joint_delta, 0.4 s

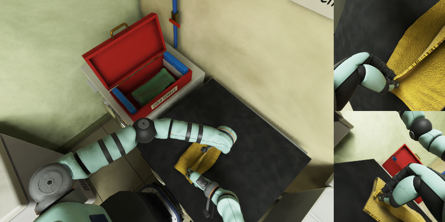R joints 51 46 -61 102 130 -41 -57, 402 10 887, -4 53 -85, -6 85 53, 0, tips 12 24 104, 16 36 103, 3 37 105. L joints 84 16 -69 53 94 -87 -7, 597 17 886, 17 54 -82, -19 84 51, 1, tips 13 -28 104, 18 -41 105, 3 -43 104. Torso joints 251. Base. Camera 322 -23 1693, 24 37 -90, 75 -66 -7

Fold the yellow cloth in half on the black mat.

R502497498496498500501499t502513496i500493497m501497498 L499502501503500500499499t501485495i499509497m500503499 B500500500
